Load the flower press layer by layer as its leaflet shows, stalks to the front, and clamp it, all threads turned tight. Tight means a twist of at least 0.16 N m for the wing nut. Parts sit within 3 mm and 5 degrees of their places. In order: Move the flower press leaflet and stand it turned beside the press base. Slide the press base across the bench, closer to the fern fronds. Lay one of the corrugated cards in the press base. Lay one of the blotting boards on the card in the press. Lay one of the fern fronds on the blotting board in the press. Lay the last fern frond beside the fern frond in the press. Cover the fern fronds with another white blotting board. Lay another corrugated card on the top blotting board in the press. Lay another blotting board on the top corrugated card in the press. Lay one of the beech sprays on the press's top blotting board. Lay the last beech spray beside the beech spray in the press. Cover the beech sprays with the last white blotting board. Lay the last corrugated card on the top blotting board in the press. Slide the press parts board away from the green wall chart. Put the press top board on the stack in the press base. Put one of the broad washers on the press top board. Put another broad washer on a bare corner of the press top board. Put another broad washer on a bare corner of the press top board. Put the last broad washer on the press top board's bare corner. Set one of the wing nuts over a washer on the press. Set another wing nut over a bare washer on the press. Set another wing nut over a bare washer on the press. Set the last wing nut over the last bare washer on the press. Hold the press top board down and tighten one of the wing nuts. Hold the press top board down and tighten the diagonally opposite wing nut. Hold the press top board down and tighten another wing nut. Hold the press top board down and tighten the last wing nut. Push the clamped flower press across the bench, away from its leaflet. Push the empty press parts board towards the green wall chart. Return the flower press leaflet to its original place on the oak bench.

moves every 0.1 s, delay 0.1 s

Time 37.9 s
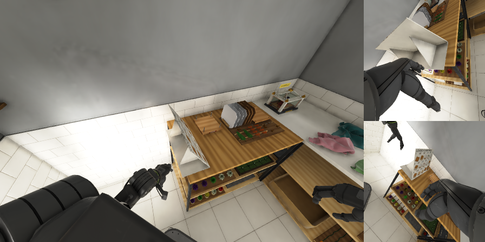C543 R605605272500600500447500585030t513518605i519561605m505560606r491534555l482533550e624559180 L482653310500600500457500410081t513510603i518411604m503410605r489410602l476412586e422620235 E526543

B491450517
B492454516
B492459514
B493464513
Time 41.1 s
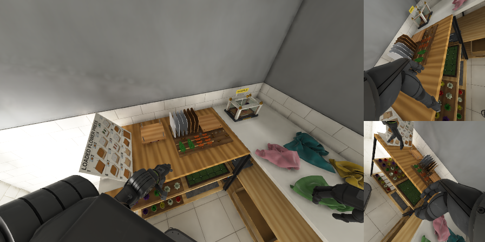C543 R604605272500600500447500585030t513518605i519561605m505560606r491534555l482533550e620559179 L481653310500600500457500410081t513510603i518411604m503410605r489410602l476412586e418619236 E526543

hold
hold
hold
R500500500 L493495506500499497500
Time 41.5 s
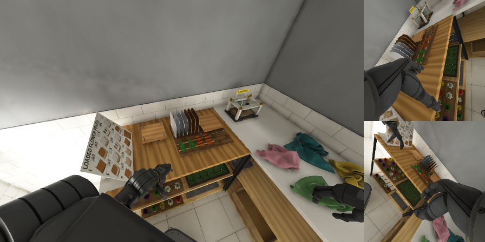C543 R605605272500600500447500585030t513518605i519561605m505560606r491534555l482533550e622559180 L482653310500600500457500410081t513510603i518411604m503410605r489410602l476412586e420620237 E526543

L483490513500498494500
L467482524500496489500
L455475534500494484500
L447469542500492480500
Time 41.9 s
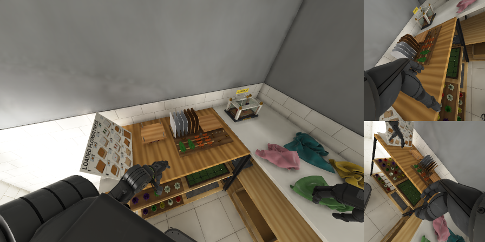C543 R605605272500600500447500585030t513518605i519561605m505560606r491534555l482533550e621559180 L475649316509600500460503409081t513510603i518411604m503410605r489410602l476412586e411615240 E526543

L443465546501491478500
L441464548501491478500
L440464548501491478500e475476514
L440463548501491478500e483484516
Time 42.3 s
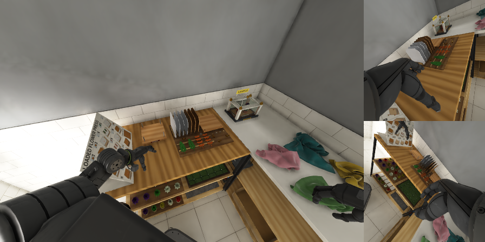C543 R605605272500600500447500585030t513518605i519561605m505560606r491534555l482533550e622559180 L456636332535594502471512405081t513510603i518411604m503410605r489410602l476412586e398604245 E526543

L440464548501490478500
L440466549502489484500
L441469549503487491500
L442472549504485502500
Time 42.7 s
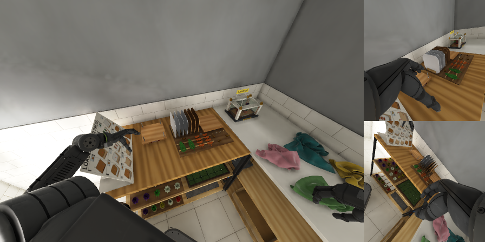C543 R605605272500600500447500585030t513518605i519561605m505560606r491534555l482533550e622559180 L435623350555583508486519403081t513510603i518411604m503410605r489410602l476412586e395601253 E526543

L443475549505483512500
L443477549506482519500
L443478549506481522500
L442479549506480524500e490473535
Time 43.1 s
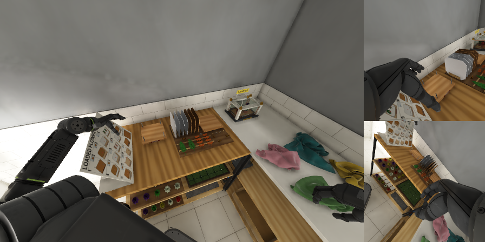C543 R605605272500600500447500585030t513518605i519561605m505560606r491534555l482533550e622559180 L414614369541588523503524403081t513510603i518411604m503410605r489410602l476412586e391594264 E526543

L443479550506480524500
L445480548505480524500
L449481545505482522500
L459485535504485518500
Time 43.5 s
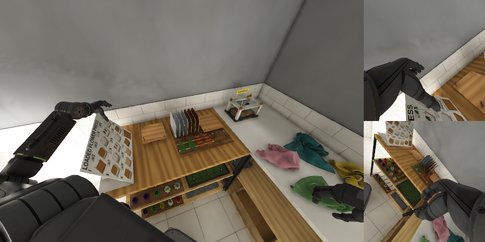C543 R605605272500600500447500585030t513518605i519561605m505560606r491534555l482533550e622559180 L393607387509593535518533407081t513510603i518411604m503410605r489410602l476412586e389584278 E526543

L471489524503490514500
L484494511502494508500
hold
hold
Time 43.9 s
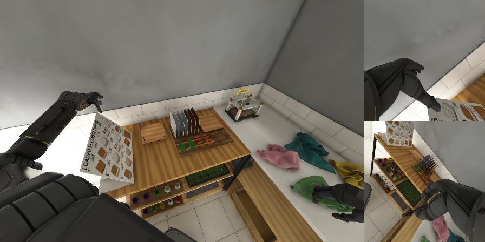C543 R605605272500600500447500585030t513518605i519561605m505560606r491534555l482533550e622559179 L383603395492592538523538411081t513510603i518411604m503410605r489410602l476412586e389580283 E526543

L500500499
L500500499500500501500
hold
hold
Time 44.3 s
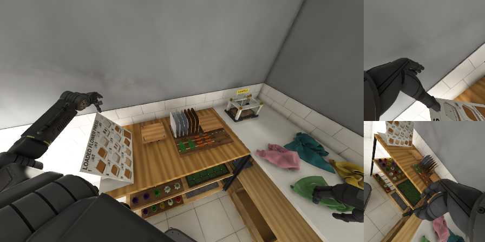C543 R605605272500600500447500585030t513518605i519561605m505560606r491534555l482533550e622559180 L383603396491592538523539411081t513510603i518411604m503410605r489410602l476412586e389580284 E526543

L500499498
L500499497
hold
hold
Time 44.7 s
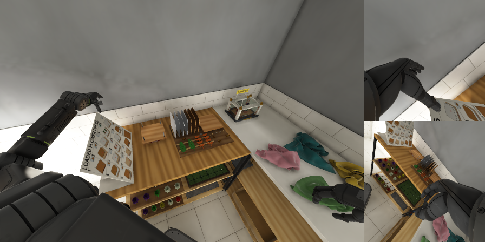C543 R605605272500600500447500585030t513518605i519561605m505560606r491534555l482533550e622559179 L383603395490592538523539411081t513510603i518411604m503410605r489410602l476412586e389581283 E526543

hold
B501500500
B507496499
B518490498
B530484497
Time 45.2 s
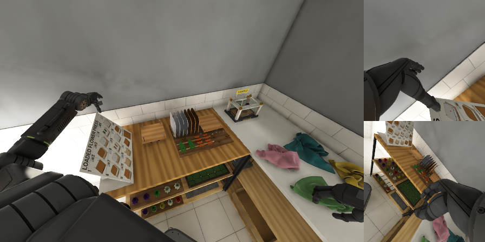C543 R606605272501600501447500585030t513518605i519561605m505560606r491534555l482533550e625559181 L383604396491592538523539411081t513510603i518411604m503410605r489410602l476412586e392581285 E526543

B541480496
B548476496
B550474496
B549474495
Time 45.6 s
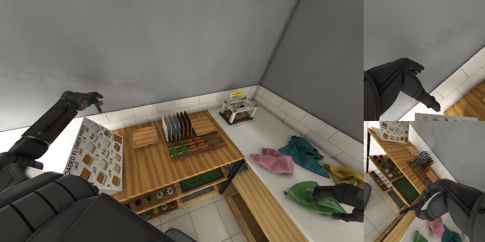C543 R606605272500600500447500585030t513518605i519561605m505560606r491534555l482533550e624559181 L383603395490592538523539411081t513510603i518411604m503410605r489410602l476412586e392581285 E526543

B545477495
B537481497
B526487498
B513493499
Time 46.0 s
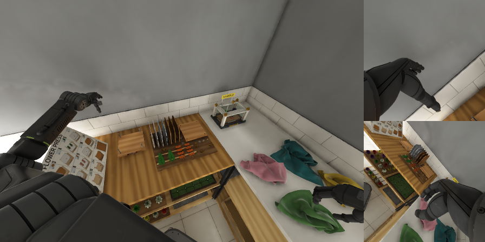C544 R605605271500600500447500585030t513518605i519561605m505560606r491534555l482533550e621559178 L382603394490592538523539411081t513510603i518411604m503410605r489410602l476412586e388581282 E526543

hold
hold
hold
hold
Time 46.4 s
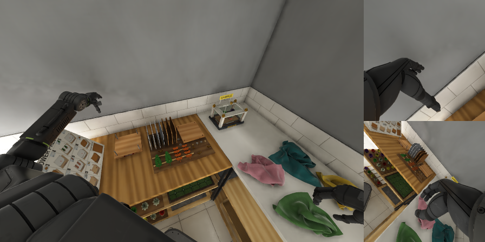C543 R605605272500600501447500585030t513518605i519561605m505560606r491534555l482533550e622559179 L383603395490592538523539411081t513510603i518411604m503410605r489410602l476412586e389581283 E526543

hold
hold
hold
hold
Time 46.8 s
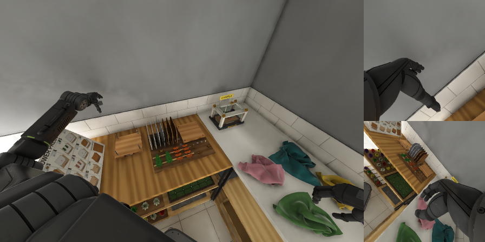C543 R605605272500600500447500585030t513518605i519561605m505560606r491534555l482533550e621559179 L383603395490592537523539411081t513510603i518411604m503410605r489410602l476412586e389581283 E526543

hold
hold
hold
hold
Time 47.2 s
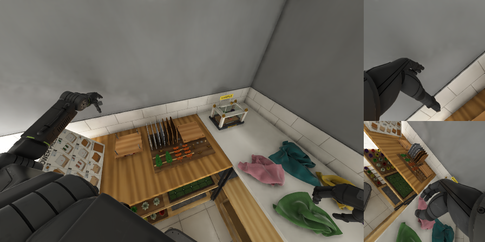C543 R605605272500600500447500585030t513518605i519561605m505560606r491534555l482533550e622559180 L383603395490592538523539411081t513510603i518411604m503410605r489410602l476412586e389581284 E526543

R500501499 L501501499
R500505498e500506500 L500505498e500506500
R500511498e500513500 L499511498e500513500
R500518498e500520500 L499518498e500519500
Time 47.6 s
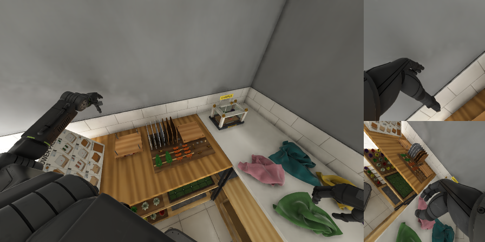C543 R605605272500600500447500585030t513518605i519561605m505560606r491534555l482533550e622560179 L383604395490592538523539411081t513510603i518411604m503410605r489410602l476412586e389582283 E526543

R500524499e500522500 L500523499e500523500
R500530499e500524500 L501529499e501526500
R500529499e500524500 L501528499e501526500
R500524499e500523500 L500524498e500524500
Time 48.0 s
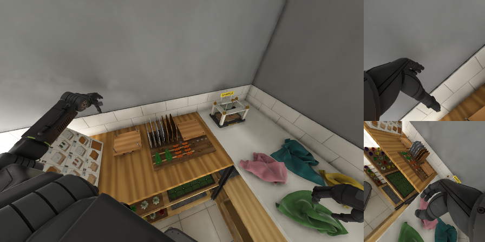C543 R605607272500600500447500585030t513518605i519561605m505560606r491534555l482533550e622560179 L383605395490592538523539411081t513510603i518411604m503410605r489410602l476412586e389582283 E526543

R500522498e500524500 L500522498e500523500
R500522498e500523500 L500521498e500522500
R500521499e500522500 L500521499e500522501
R500523499e500522501 L500522499e500523501
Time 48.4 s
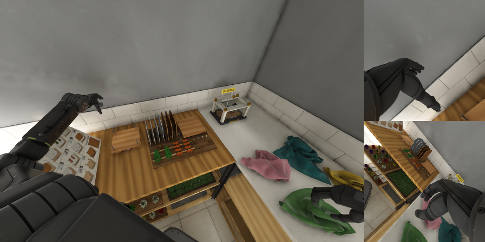C543 R605607272500600500447500585030t513518605i519561605m505560606r491534555l482533550e622560179 L383605395490592538523539411081t513510603i518411604m503410605r489410602l476412586e389582283 E526543

R500523499e500523500 L500522499e500523500
R500522499e500523500 L500521499e500523500
R500522499e500523500 L500522498e500523500
R500522499e500523500 L500522498e500523500
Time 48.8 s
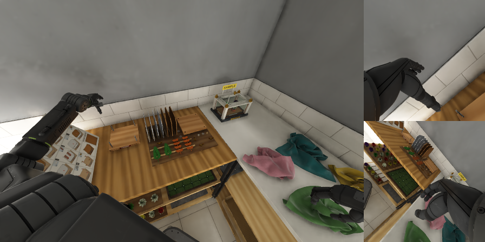C543 R605607272500600500447500585030t513518605i519561605m505560606r491534555l482533550e622560179 L383605395490592538523539411081t513510603i518411604m503410605r489410602l476412586e389582283 E526543

R500523499e500523500 L500522499e500522500
R500523499e500522500 L500522499e500522501
R500522499e500522500 L500521499e500522501
R500521498e500522500 L500521499e500523500
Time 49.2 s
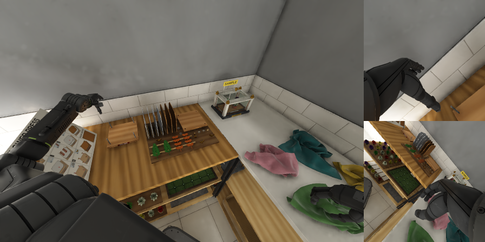C543 R605607272500600500447500585030t513518605i519561605m505560606r491534555l482533550e622560180 L383605395490592538523539411081t513510603i518411604m503410605r489410602l476412586e389582283 E526543

R500522498e500523500 L500522499e500523500
R500523499e500523500 L500522499e500523500
R500520499e500523500 L500520499e500522500
R500515499e500522500 L500514499e499520501
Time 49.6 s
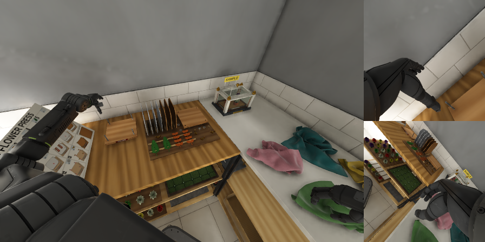C543 R605607272500600500447500585030t513518605i519561605m505560606r491534555l482533550e622560180 L383605395490592538523539411081t513510603i518411604m503410605r489410602l476412586e389582283 E526543

R500508499 L500507499
hold
hold
hold
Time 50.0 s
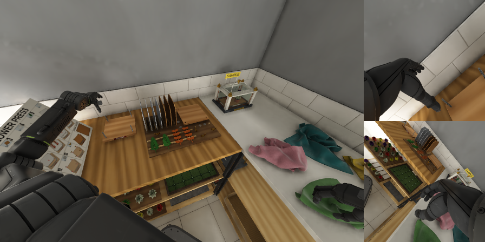C543 R605605272500600500447500585030t513518605i519561605m505560606r491534555l482533550e622558179 L383603395490592538523539411081t513510603i518411604m503410605r489410602l476412586e389580283 E526543

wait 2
Lt509494502i500496498m500498500
Lt536473499i502487494m500491498r500496499l500499499
Lt550447486i503476485m500481495r499490496l497495497
Lt539428469i504474481m500471488r497477487l493489491
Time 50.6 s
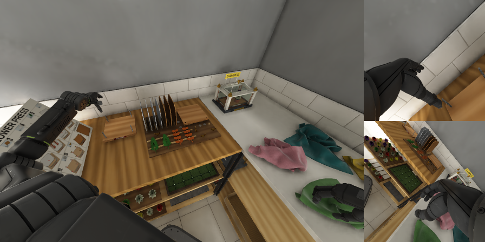C543 R605605272500600500447500585030t513518605i519561605m505560606r491534555l482533550e622559180 L383603395490592538523539411080t535497605i519404601m503405604r489408602l476412586e389581283 E526543

Lt502426460i503480483m500474486r496474483l492488489
Lt486451472i502489489m500481486r497482486l493489489
Lt485478488i501497497m500493494r499493494l496495494
Lt491495499i498504504m500502502
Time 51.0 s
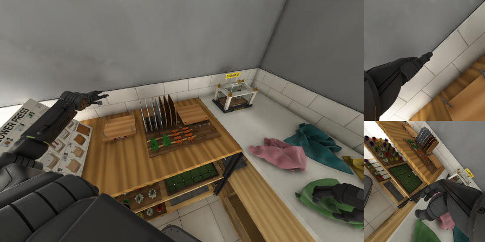C543 R605605272500600500447500585030t513518605i519561605m505560606r491534555l482533550e622559180 L383603395490592538523539411028t555418565i522382584m503374589r486382585l468400576e389581283 E526543

Lt495507506i493527519m500526515r500513510l499501501
Lt491519510i492555523m500569509r502551516l503526512
Lt483531508i495564516m501580479r505579492l510557502
Lt473538498i499549504m502560462r506568464l513562477
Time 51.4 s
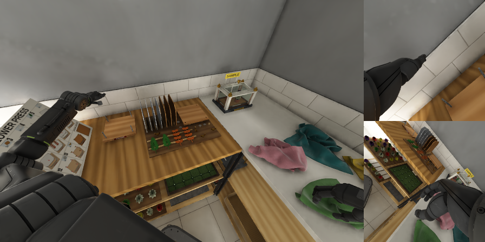C543 R605605272500600500447500585030t513518605i519561605m505560606r491534555l482533550e622559180 L383603395490592538523539411000t545427573i514419606m503423605r487414601l469415586e389581283 E526543

Lt477529494i500525498m502524468r504535456l508540464
Lt487517495m501505487l505512473
Lt495507498i500503499m500502494
Lt498502499m500500495r500500497l501500496
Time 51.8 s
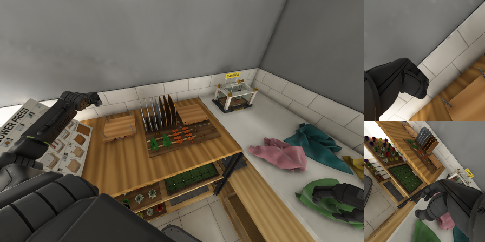C543 R605605272500600500447500585030t513518605i519561605m505560606r491534555l482533550e622559180 L383603395490592538523539411000t520460569i514455606m505463567r492466557l481468554e389581283 E526543

L503500505t498502498i501504499l501500497
L507502513
L513511524t499501499
L515523531
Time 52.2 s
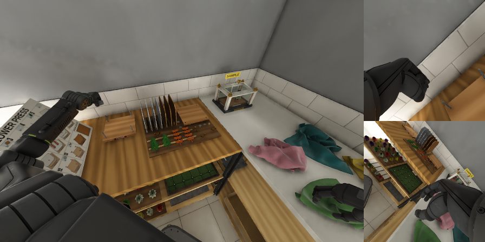C543 R605605272500600500447500585030t513518605i519561605m505560606r491534555l482533550e622559180 L384604399490592538523539411000t518462567i515458605m505463562r492466555l482468550e390578288 E526543

L513536532e518500533
L511544529
R500500498 L511543523
L511534516
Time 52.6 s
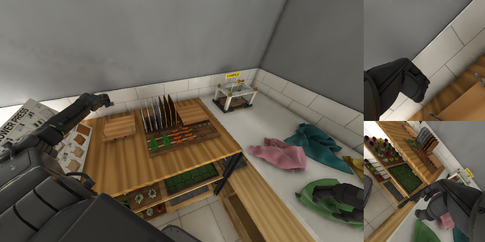C543 R605605272500600500447500585030t513518605i519561605m505560606r491534555l482533550e622559179 L389617409490592537523538411000t518463567i515459605m505463562r492466555l482468550e397581298 E526543

L507520508
L504509503
hold
hold
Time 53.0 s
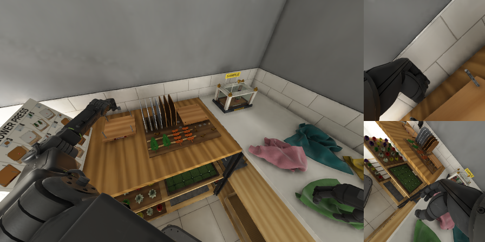C543 R605605272500600500447500585030t513518605i519561605m505560606r491534555l482533550e621559179 L391625413490592537523539411000t518463567i515459605m505463562r492466555l482468550e401585301 E526543

hold
L500509499
L500519499
L501527499500501500500
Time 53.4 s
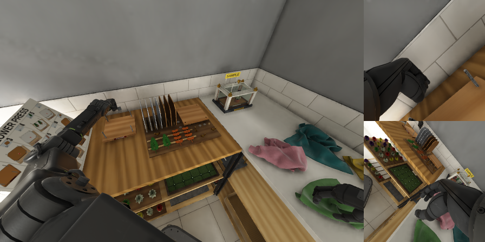C543 R605605272500600500447500585030t513518605i519561605m505560606r491534555l482533550e621559179 L391627413490592538523539411000t518463567i515459605m505463562r492466555l482468550e403587301 E526543

L501531500
L500532500
L501531499
L502523496
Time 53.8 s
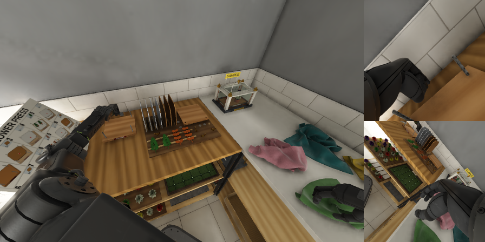C543 R605605272500600500447500585030t513518605i519561605m505560606r491534555l482533550e622559179 L391638413491592538522539411000t518463567i515459605m505463562r492466555l482468550e407591303 E526543

L503516491
L505508484
L507502478
L508500475i500502499
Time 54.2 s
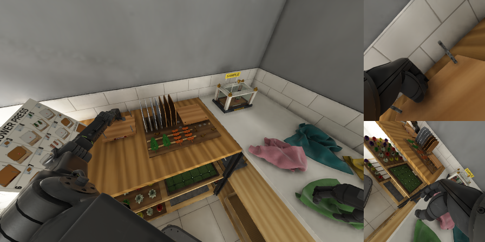C543 R605605272500600500447500585030t513518605i519561605m505560606r491534555l482533550e621559179 L392643410491592538522539411000t518463567i515456606m505463562r492466555l482468550e406595299 E526543

L508499474i500504499
L509499474
L509499474i500503499
L509499474i500505498
